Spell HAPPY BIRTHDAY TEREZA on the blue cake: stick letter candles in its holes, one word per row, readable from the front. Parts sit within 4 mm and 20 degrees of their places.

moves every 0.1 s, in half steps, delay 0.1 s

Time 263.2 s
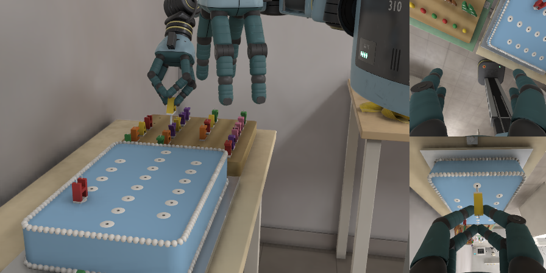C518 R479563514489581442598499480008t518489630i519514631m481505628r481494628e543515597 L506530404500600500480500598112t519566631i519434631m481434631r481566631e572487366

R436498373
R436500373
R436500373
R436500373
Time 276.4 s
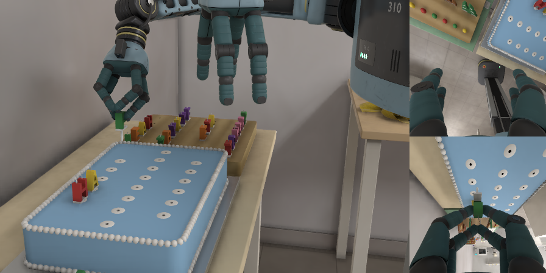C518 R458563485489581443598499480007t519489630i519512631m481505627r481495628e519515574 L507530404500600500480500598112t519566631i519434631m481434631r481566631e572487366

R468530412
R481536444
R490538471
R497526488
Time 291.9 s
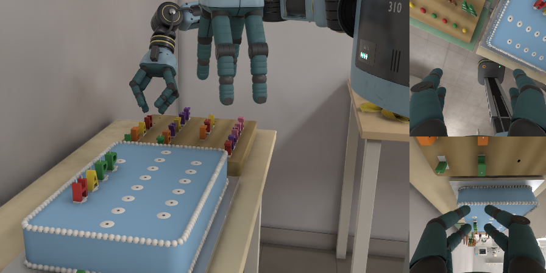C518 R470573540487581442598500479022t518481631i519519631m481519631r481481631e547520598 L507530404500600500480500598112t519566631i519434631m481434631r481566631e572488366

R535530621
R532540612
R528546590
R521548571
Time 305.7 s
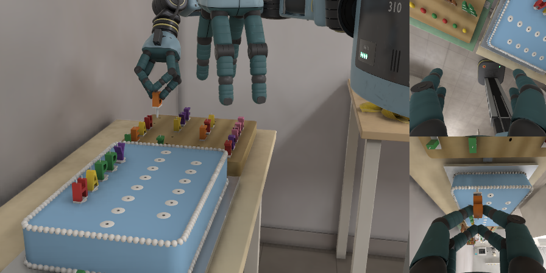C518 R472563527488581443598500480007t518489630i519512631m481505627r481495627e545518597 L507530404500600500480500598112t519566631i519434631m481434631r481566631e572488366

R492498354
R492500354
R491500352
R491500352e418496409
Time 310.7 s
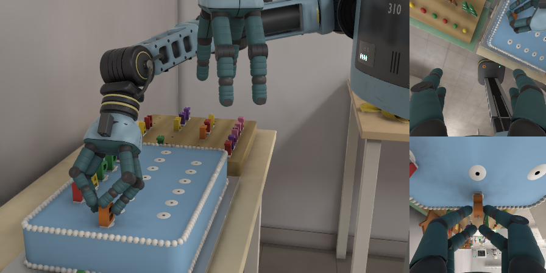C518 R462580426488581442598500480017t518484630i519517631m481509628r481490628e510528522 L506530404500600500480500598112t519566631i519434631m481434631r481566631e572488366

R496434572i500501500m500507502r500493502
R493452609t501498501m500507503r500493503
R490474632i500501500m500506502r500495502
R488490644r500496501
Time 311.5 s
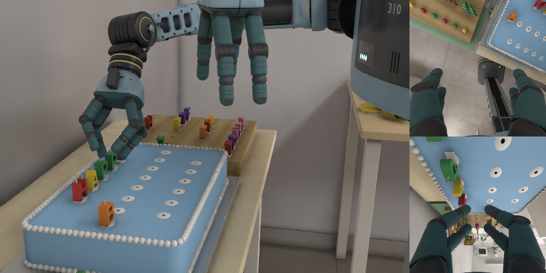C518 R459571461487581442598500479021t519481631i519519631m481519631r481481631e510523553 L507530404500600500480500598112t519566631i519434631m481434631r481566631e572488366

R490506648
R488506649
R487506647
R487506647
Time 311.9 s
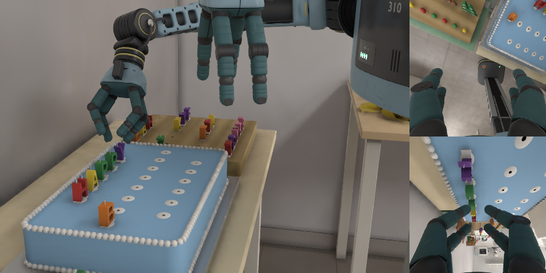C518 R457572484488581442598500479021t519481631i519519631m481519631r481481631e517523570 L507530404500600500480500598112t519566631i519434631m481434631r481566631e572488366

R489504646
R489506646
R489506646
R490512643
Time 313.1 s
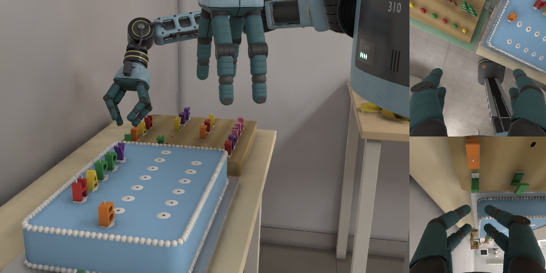C518 R453583545488580442598500480021t519481631i519519631m481519631r481481631e534526590 L507530404500600500480500598112t519566631i519434631m481434631r481566631e572488366

hold
hold
hold
hold
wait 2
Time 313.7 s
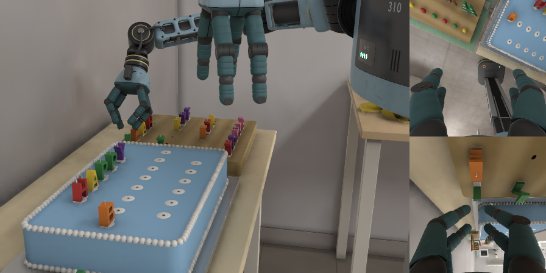C518 R453586546488581442598500480021t519481631i519519631m481519631r481481631e534527589 L507530404500600500480500598112t519566631i519434631m481434631r481566631e572488366

R502498496
hold
hold
R502498496
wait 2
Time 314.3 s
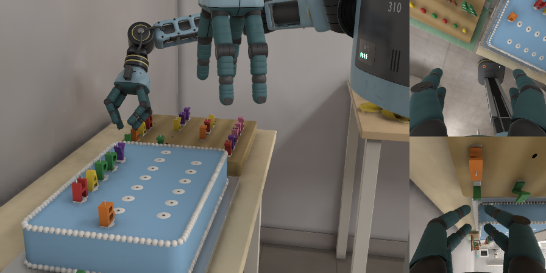C518 R453586546488581442598500480021t519481631i519519631m481519631r481481631e534527589 L507530404500600500480500598112t519566631i519434631m481434631r481566631e572488366

hold
R502514499
R501528502
R501538502
R501538502t500506499i500496500m500496500r500504500
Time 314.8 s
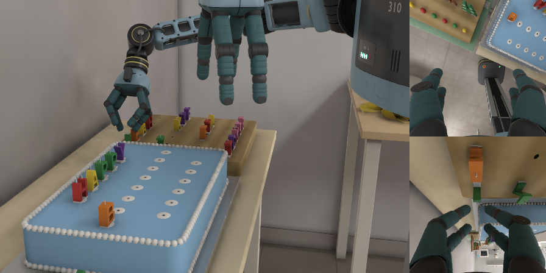C518 R452588546488581442598500480021t519481631i519519631m481519631r481481631e534528589 L507530404500600500480500598112t519566631i519434631m481434631r481566631e572488366

R502528499
R502516499i500496500m500496500
Rt500504500i500496500m500496500r500504500
Ri500496500m500496500
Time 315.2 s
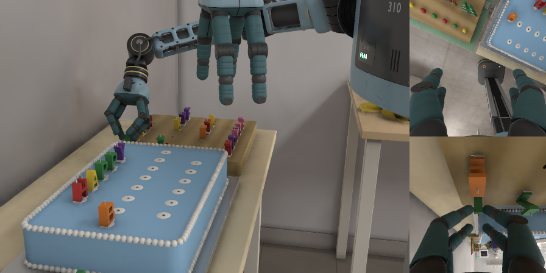C518 R452593546488581442598500480013t519486631i519516631m481515631r481484631e533530588 L507530404500600500480500598112t519566631i519434631m481434631r481566631e572488366

Rt500499500i500501500m500496500r500504500
R502496499t500501500i500499500m500499500r500500501
R502478499t500512495i500481492m500484493r500516493e498486501
R502452499t500523488i500467480m500470481r500530481
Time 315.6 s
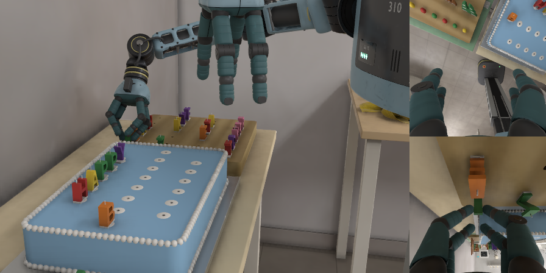C518 R452593546488581442598500480012t519486631i519515631m481512631r481487631e533530588 L507530404500600500480500598112t519566631i519434631m481434631r481566631e572488366

R502418499t500525485i500463475m500467476r500533476
R504392495t500522488i500467479m500476483r500524483
R505378481t500519490i500469481m500478486r500522486
R509378460m500479486r500521486
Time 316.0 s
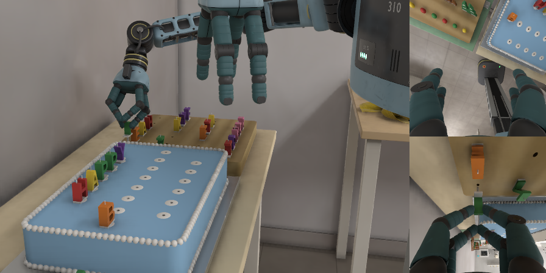C518 R452583546488581442598500479007t519490630i519513631m481504628r481495628e534525590 L507530404500600500480500598112t519566631i519434631m481434631r481566631e572488366

R511396428i500470482r500521487
R516422402
R517452380t499518491m500480487
R519476368r500520487
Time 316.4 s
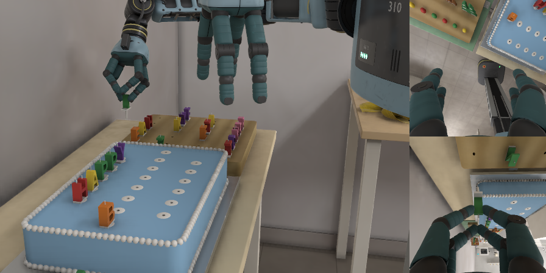C518 R453565537488581443598500479007t519490630i519513631m481504628r481494628e534521590 L507530404500600500480500598112t519566631i519434631m481434631r481566631e572488366

R520490362
R522496361
R520498362e456498454
R520498362e451496445
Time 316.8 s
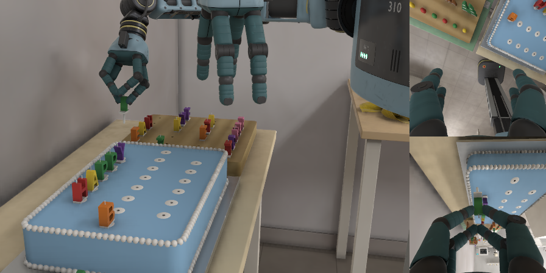C518 R456563515488581443598500480007t518489630i519513631m481504628r481494628e529521585 L507530404500600500480500598112t519566631i519434631m481434631r481566631e572488366

R520498362e454496442
R521498364e451498434
R521498364e452498426
R523500363e451496418
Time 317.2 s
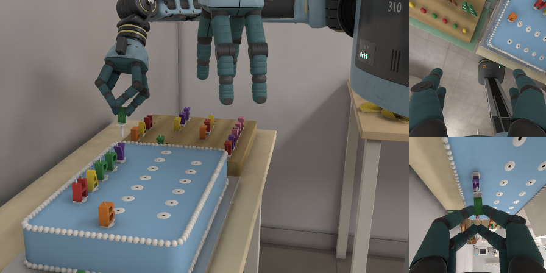C518 R458562493488581443598500480007t518489630i519513631m481504628r481494628e521520576 L507530404500600500480500598112t519566631i519434631m481434631r481566631e572487366

R520498362
R520498362
R521498364
R521498364
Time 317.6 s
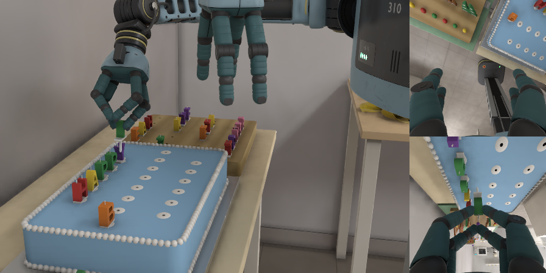C518 R461563470488581443598500480007t518489630i519513631m481504628r481494628e513520563 L507530404500600500480500598112t519566631i519434631m481434631r481566631e572488366

R520502369
R519508379i499471483r500520488
R515520400
R512530423
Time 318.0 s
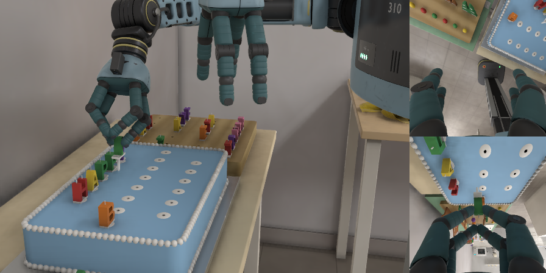C518 R463563448489581443598500480007t518489630i519513631m481504628r481494628e509519546 L507530404500600500480500598112t519566631i519434631m481434631r481566631e572488366

R507536454
R506536478
Rt501517492i499471483m500481488
R503514501
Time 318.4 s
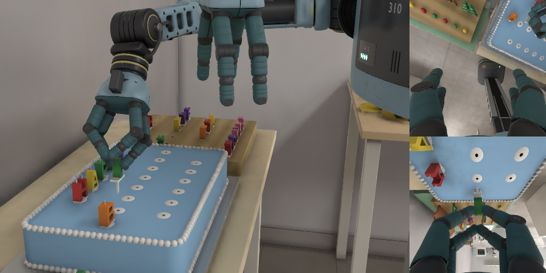C518 R465568438488581443598500480007t518489630i519513631m481504628r481494628e508522537 L507530404500600500480500598112t519566631i519434631m481434631r481566631e572488366

Ri499471483
Ri499471483
Ri499471483r500519488
Ri499472483
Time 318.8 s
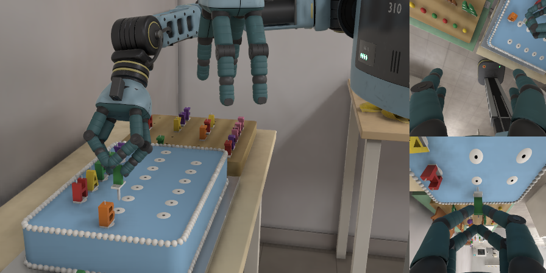C518 R465570437488581442598500480007t519489630i519513631m481504628r481494628e508522537 L507530404500600500480500598112t519566631i519434631m481434631r481566631e572488366

Ri499472484
R500498504t500517492i499472484r500519489
R501498506i499472484m500482489
R501498506i499472484
Ri499472484
Ri499472484
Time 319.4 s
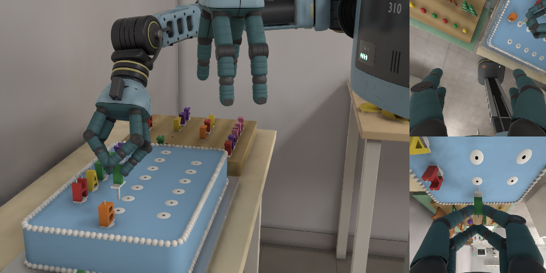C518 R465570438488581442598500480007t519489630i519513631m481504628r481494628e508522537 L507530404500600500480500598112t519566631i519434631m481434631r481566631e572488366

Rt500516492i499472484r500518489
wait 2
R502512503
R499524503
R499530498t499517492i499472484r500519489
R499528494
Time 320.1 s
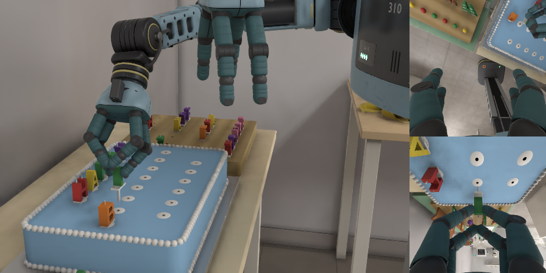C518 R464572438488581442598500480007t519489630i519513631m481504628r481494628e508523537 L507530404500600500480500598112t519566631i519434631m481434631r481566631e572488366

R502522496
R503516501
R503510505
hold
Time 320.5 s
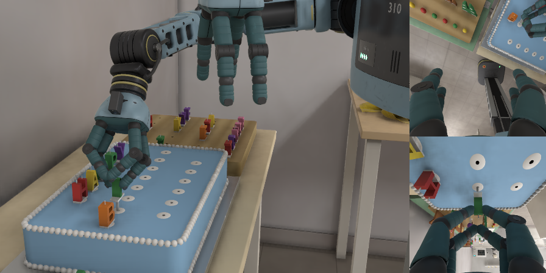C518 R464576437488581442598500480007t518489630i519513631m481504628r481494628e508525536 L507530404500600500480500598112t519566631i519434631m481434631r481566631e572488366

hold
hold
hold
Rt501516492i499472484
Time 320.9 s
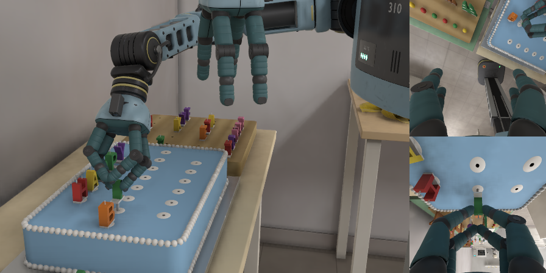C518 R464577438488581442598500480007t518489630i519513631m481504628r481494628e508526536 L507530404500600500480500598112t519566631i519434631m481434631r481566631e572488366

R501502502i499472484r500518489
R501514502i499472484
R501530502i499472483
R503534501i499471483r500519488
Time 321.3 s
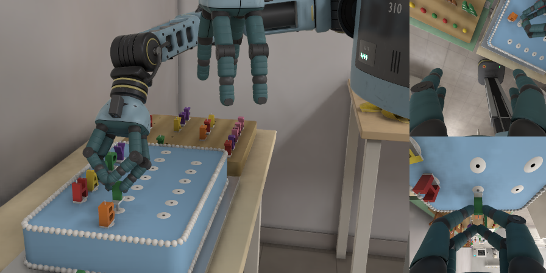C518 R464578438488581442598500480007t519489630i519513631m481504628r481494628e508526536 L507530404500600500480500598112t519566631i519434631m481434631r481566631e572488366

R501528502t500513495i499478489m500486492r500515492
Rt500505498i500492497m500495497r500505497
R502502503t500499500i500501500m500501500r500499500
Rt500497500i500503500m500503500r500497500
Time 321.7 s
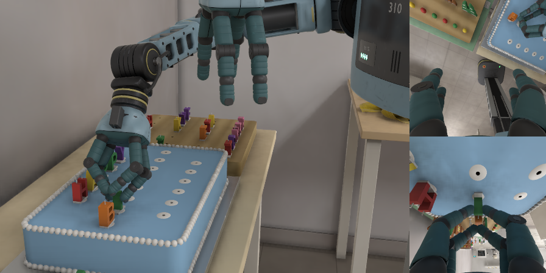C518 R464582438488581442598500480009t519488630i519514631m481505628r481494628e509528535 L507530404500600500480500598112t519566631i519434631m481434631r481566631e572488366

R503496501t500495500i500505500m500505500r500495500
R503474501t500494500i500506500m500509501r500492501
R504448507i500504500m500509502r500492502
R517432536i500501500m500508502r500493502
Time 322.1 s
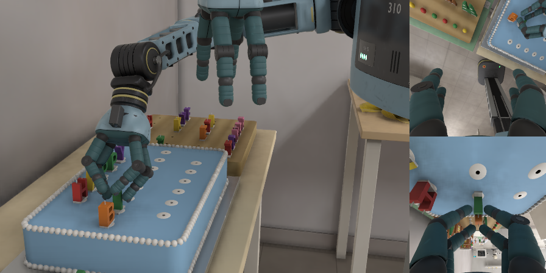C518 R464580437488581442598500480020t519483630i519519631m481512628r481488629e509528536 L506530404500600500480500598112t519566631i519434631m481434631r481566631e572488366

R530434570m500505502r500495502
R544454604m500504501
R551474625t499500501m500502501r500498501
R556492637e536490635
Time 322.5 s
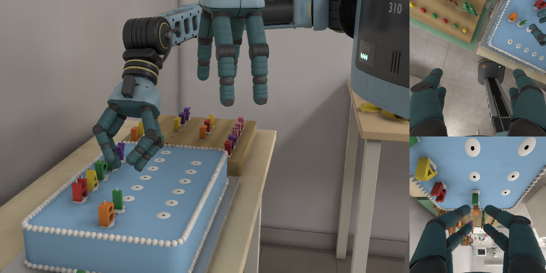C518 R469571448487581442598501479022t519481630i519519631m481518630r481482631e509523547 L507530404500600500480500598112t519566631i519434631m481434631r481566631e572488366

R558500640e548492632
R560504639e560496627
R560506639e571498623
R560506639e582496619
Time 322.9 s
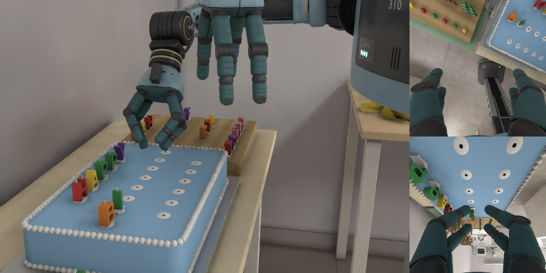C518 R478570470487580442598501479022t518481631i519519631m481519631r481481631e516521569 L507530404500600500480500598112t519566631i519434631m481434631r481566631e572487366

R560504639
R560504639
R560504639
R559506637
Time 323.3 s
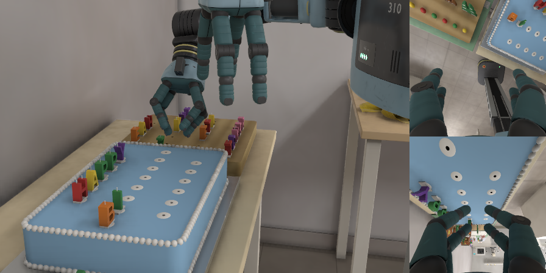C518 R487571493487580442598501479022t518481631i519519631m481519631r481481631e531520588 L507530404500600500480500598112t519566631i519434631m481434631r481566631e572488366

R559506637
R559506637
R559504637
R559504637
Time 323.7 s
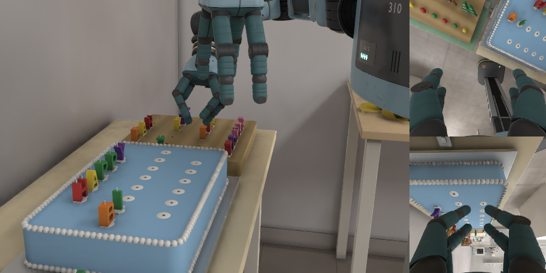C518 R496572515487580442598500479022t518481631i519519631m481519631r481481631e553519601 L507530404500600500480500598112t519566631i519434631m481434631r481566631e572488366

R559504637
R559506637
R560506639e625488498
R559508637e615494490
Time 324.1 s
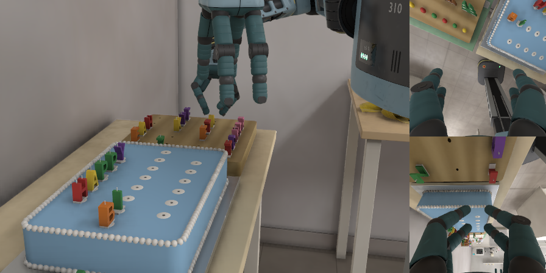C518 R506573537487581442598500479022t518481631i519519631m481519631r481481631e576515605 L507530404500600500480500598112t519566631i519434631m481434631r481566631e572488366

R559514635e597498484
R556526630e583496483
R554536622e562498484
R545546603e539502488
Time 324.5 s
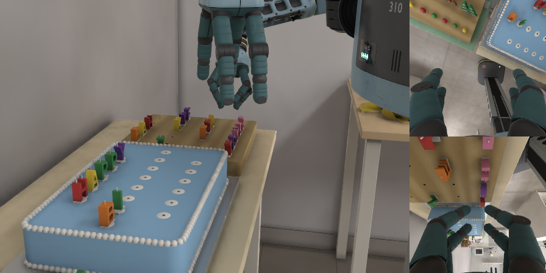C518 R515576558487580442598500479022t518481631i519519631m481519631r481481631e594514603 L507530404500600500480500598112t519566631i519434631m481434631r481566631e572488366

R537550582
R526546559
R519538540
R512524523
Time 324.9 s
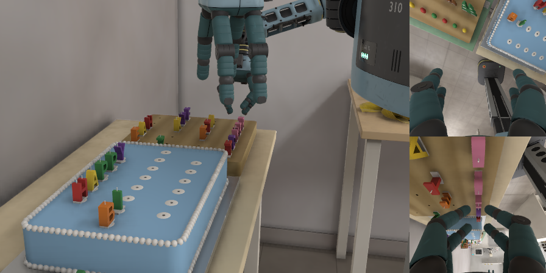C518 R520583572488580442598500480022t518481631i519519631m481519631r481481631e600515601 L507530404500600500480500598112t519566631i519434631m481434631r481566631e572488366

hold
hold
hold
hold
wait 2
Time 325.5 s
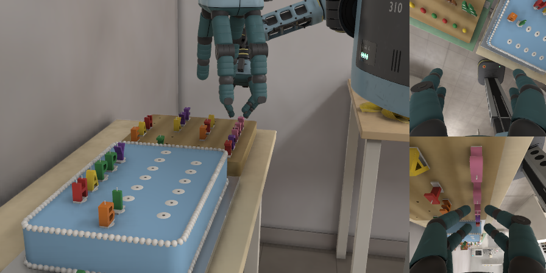C518 R521586574488581442598500480022t518481631i519519631m481519631r481481631e600515601 L507530404500600500480500598112t519566631i519434631m481434631r481566631e572488366

R502500496
hold
hold
R502498496
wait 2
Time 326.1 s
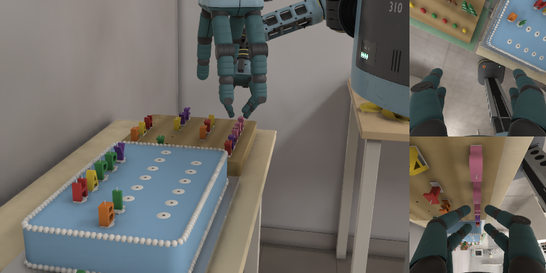C518 R521586573488581442598500480022t518481631i519519631m481519631r481481631e600515601 L507530404500600500480500598112t519566631i519434631m481434631r481566631e572488366

hold
R500514500
R500530500
R501540502
